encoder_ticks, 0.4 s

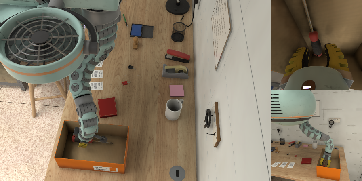R joints 50 -4 28 18 51 -29 -61, 148 -212 59, -27 19 -94, -6 -98 -18, 43. Torso joints 739. Camera 434 -828 1363, -4 58 -82, 100 9 1
2613,2004,2369,2255,2633,1720,1356,43,739

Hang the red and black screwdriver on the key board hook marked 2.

2563,2003,2338,2228,2598,1749,1330,41,740
